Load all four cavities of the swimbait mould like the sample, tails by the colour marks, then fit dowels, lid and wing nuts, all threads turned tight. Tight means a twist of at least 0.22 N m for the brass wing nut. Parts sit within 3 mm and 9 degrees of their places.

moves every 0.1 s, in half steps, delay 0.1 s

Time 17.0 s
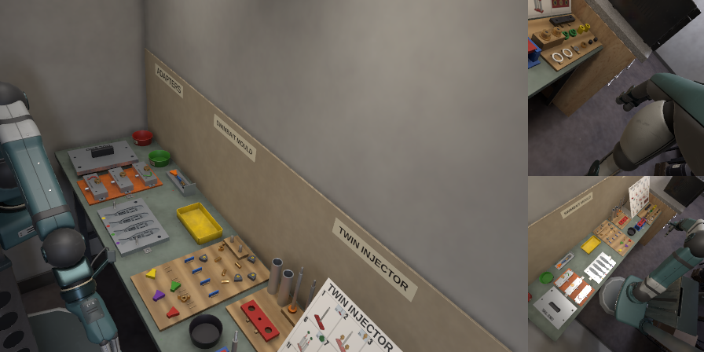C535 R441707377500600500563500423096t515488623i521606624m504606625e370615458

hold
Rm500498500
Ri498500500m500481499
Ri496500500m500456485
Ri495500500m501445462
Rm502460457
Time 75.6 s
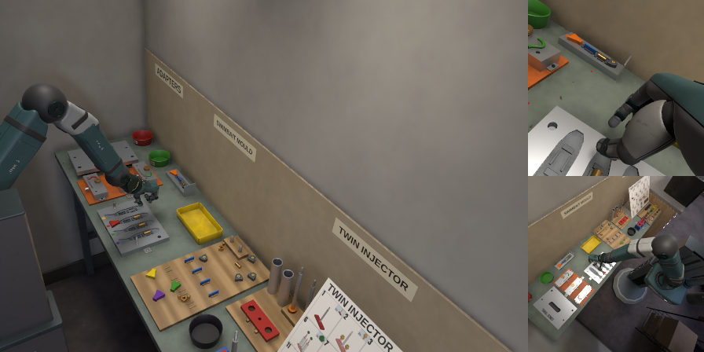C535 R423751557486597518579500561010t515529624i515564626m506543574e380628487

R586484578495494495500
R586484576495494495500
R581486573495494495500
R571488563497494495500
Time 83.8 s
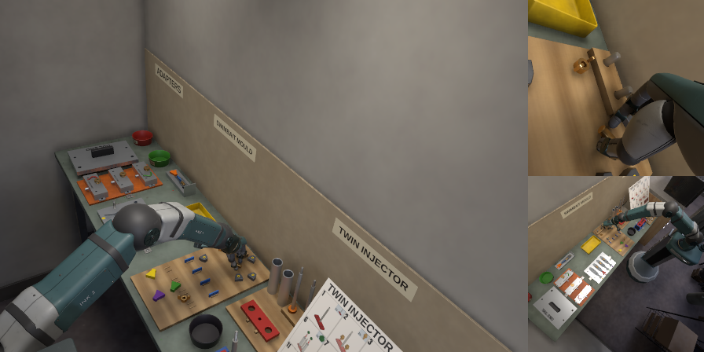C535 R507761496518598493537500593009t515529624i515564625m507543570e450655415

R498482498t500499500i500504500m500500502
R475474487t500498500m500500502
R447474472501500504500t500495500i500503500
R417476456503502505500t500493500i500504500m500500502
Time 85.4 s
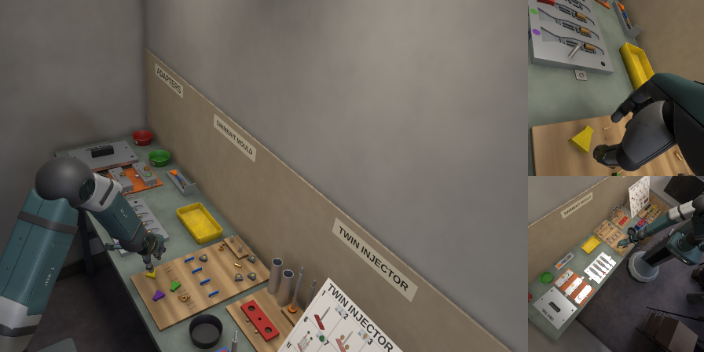C535 R442750479507600499522500597023t515521624i515573625m507543575e422623406

hold
hold
hold
R496522501
R492544502500498500500
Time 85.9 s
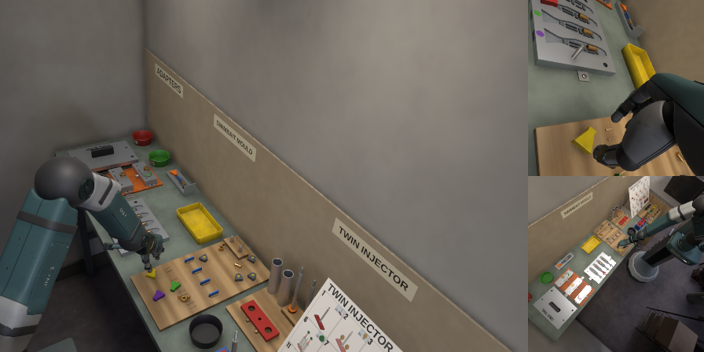C535 R442750479506600498522500598023t515521624i515573625m507543575e421623406

R492550502
R496540501
R498522498
hold
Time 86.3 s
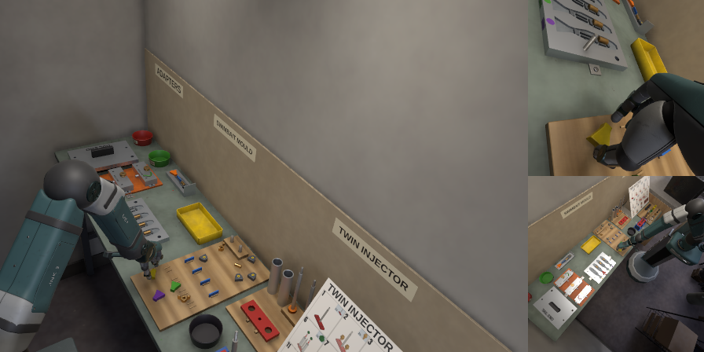C535 R441760480506600498521501598023t515521624i515573625m507543575e423630412

hold
R500500500t500505500i500496500
hold
Rt500505500i500496500
Rt500504500i500496500
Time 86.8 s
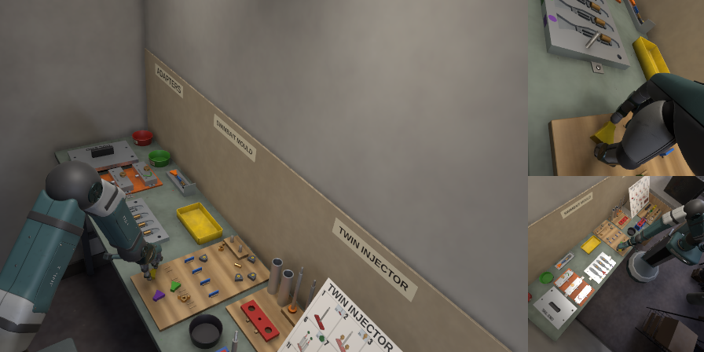C535 R440760480506600498521500598017t515524624i515570625m507543575e423630412

Rt500499500i500498500
Rt500502499i500497499m500500499
Rt501507498i501493498m500500497
Rt501509498i501492498
Rm500500497
Rm500500497
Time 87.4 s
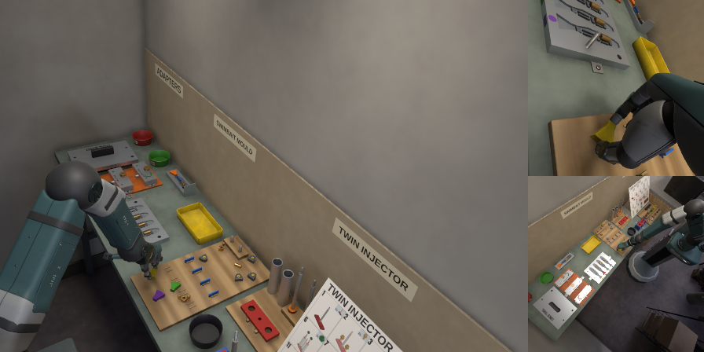C535 R440760480506600498521500598015t515526624i515568625m507543572e423630412

Rm500500497
Rm500500497
hold
R500498500m500500497
R500490500
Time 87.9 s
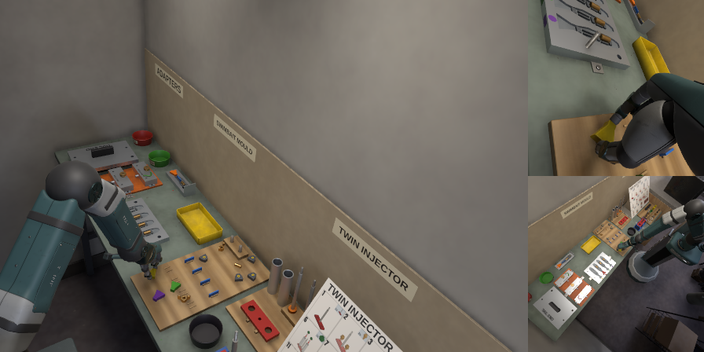C535 R440760480506600498521500598015t515526624i515568625m507544568e423630412

R501480496m500500497
R513474477500504500500
R529472455500508500500
R546472429500514500500m500501498
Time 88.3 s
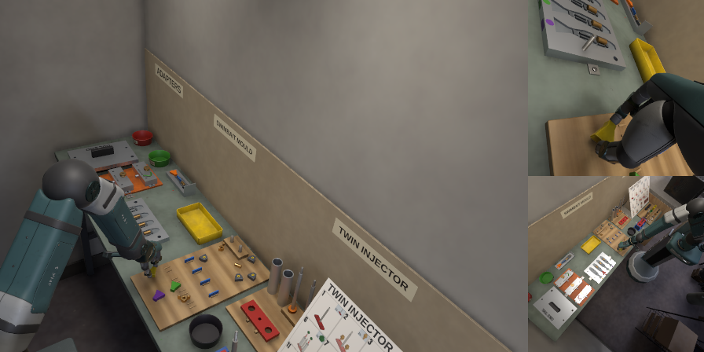C535 R441757478506600498522500598015t515526624i515568625m507544565e423627409

R558476408500520500500
R566478398500524500500
R568478396500526500500
R569478393500526500500
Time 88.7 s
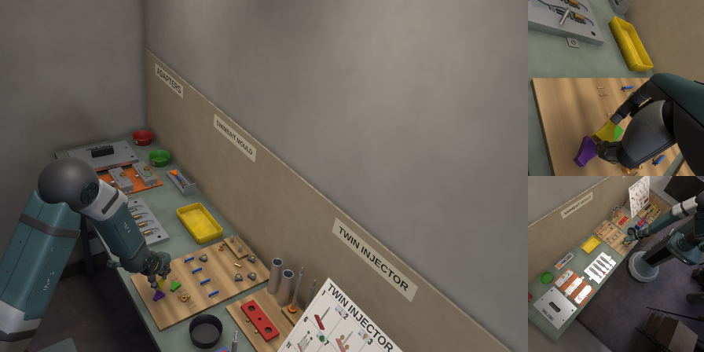C535 R454751458506600498537500593015t515526624i515568625m507545563e428617396

R571478393498528500500
R571478393498530500500
R571478393500530498500
R571478391500532498500
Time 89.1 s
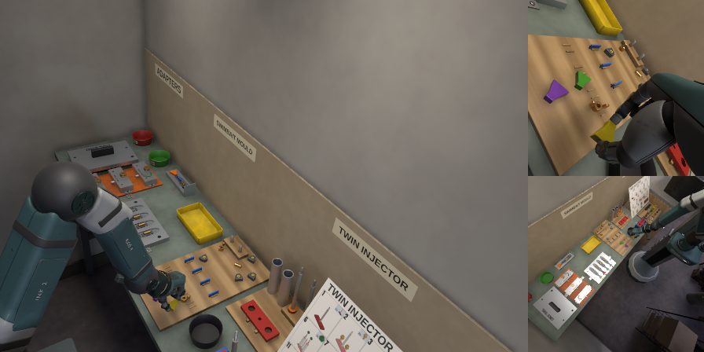C535 R465747439505600497553500585015t515526624i515568625m507545563e430613386

R573478390498534500500
R571478393498534500500
R567480400498532498500
R556482416498526498500
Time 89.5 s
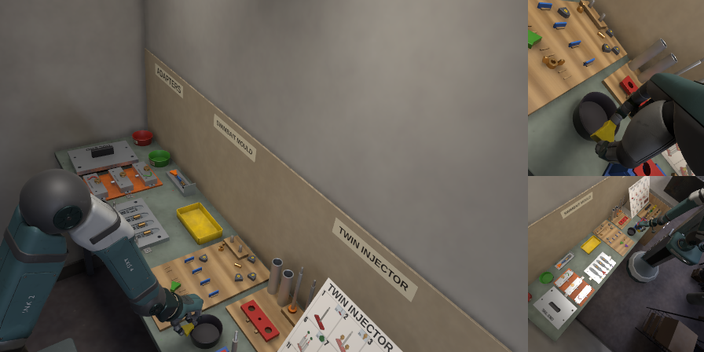C535 R479742417504600496572500570015t515526624i515568625m507545563e432608374

R542488436498520498500
R525494462
R511498483
hold
